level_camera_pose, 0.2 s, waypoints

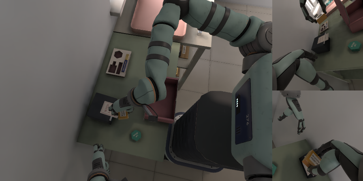R -63 620 150, -4 100 -2, -99 -4 -10, 34, tips 13 15 104, 18 61 105, 3 61 105. L -134 686 -18, 0 100 0, 38 0 -92, 81, tips 13 10 103, 18 -89 104, 3 -90 105. Base. Camera 819, -1 93 36, 100 2 0
R484655287496600498401496490034t500500500i500500500m500500500 L466672246500600500538500408081t500500500i500500500m500500500 B500500500

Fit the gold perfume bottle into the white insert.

R480658302497600499400497492019t501509498i500495499m500497499 L466672245500600500539500408081
